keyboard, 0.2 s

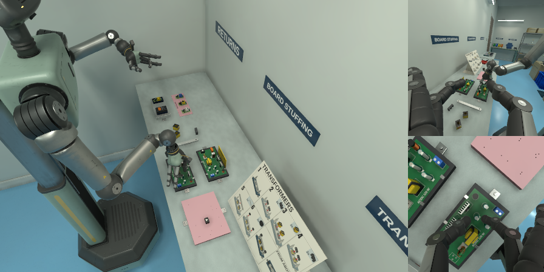R -113 1058 733, 23 96 -13, -45 -1 -89, 18, tips 0 -19 145, 23 103 129, 0 17 147, -23 99 132. L -316 715 1155, 62 9 -78, -78 1 -62, 39, tips 0 29 145, 23 -99 132, 0 -28 146, -23 -99 132. Base. Camera 1125, 0 73 68, 100 0 0

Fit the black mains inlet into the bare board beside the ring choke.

-
